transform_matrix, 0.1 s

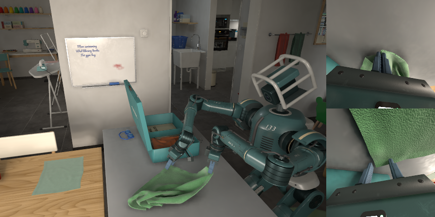R 546 -153 797, 33 -26 -91, 74 67 8, 45. L 402 43 873, 12 -7 -99, 58 81 1, 3. Base. Camera 857 884 1550, -24 -90 -36, -97 26 0
right matrix: -0.591 0.737 0.329 0.546 0.695 0.672 -0.255 -0.153 -0.409 0.078 -0.909 0.797; gripper: 0.045
left matrix: -0.804 0.582 0.120 0.402 0.578 0.813 -0.073 0.043 -0.140 0.010 -0.990 0.873; gripper: 0.003
base: 0.000 0.000 0.000

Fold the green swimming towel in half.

right matrix: -0.580 0.742 0.336 0.546 0.703 0.665 -0.253 -0.153 -0.411 0.090 -0.907 0.791; gripper: 0.040
left matrix: -0.806 0.580 0.119 0.402 0.576 0.814 -0.072 0.043 -0.139 0.010 -0.990 0.873; gripper: 0.001
